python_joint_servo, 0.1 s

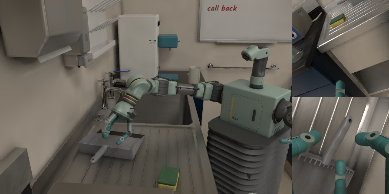R joints 101 24 -79 58 -135 87 -126, 768 -199 121, 65 5 -76, 55 -72 42, 54, tips 0 -39 146, 28 16 146, -28 16 146. L joints 9 33 63 143 -103 109 -131, 317 306 110, 71 -70 -7, -70 -71 -1, 142, tips 0 82 147, 71 -41 147, -71 -41 147. Torso joints 209. Camera 1189 531 601, -60 -72 -35, -77 64 0
right.servo_j([1.768, 0.420, -1.375, 1.012, -2.356, 1.514, -2.196])
right.gripper.move(0.054)
right.move_thumb(0.000, -0.039, 0.146)
right.move_index(0.028, 0.016, 0.146)
right.move_middle(-0.028, 0.016, 0.146)
left.servo_j([0.161, 0.580, 1.094, 2.491, -1.798, 1.899, -2.290])
left.gripper.move(0.142)
left.move_thumb(0.000, 0.082, 0.147)
left.move_index(0.071, -0.041, 0.147)
left.move_middle(-0.071, -0.041, 0.147)
torso.move(0.209)

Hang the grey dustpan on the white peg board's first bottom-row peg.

right.servo_j([1.770, 0.238, -1.423, 0.658, -2.367, 1.455, -2.314])
right.gripper.move(0.059)
right.move_thumb(0.000, -0.038, 0.146)
right.move_index(0.033, 0.019, 0.147)
right.move_middle(-0.033, 0.019, 0.147)
left.servo_j([0.161, 0.579, 1.095, 2.491, -1.797, 1.900, -2.291])
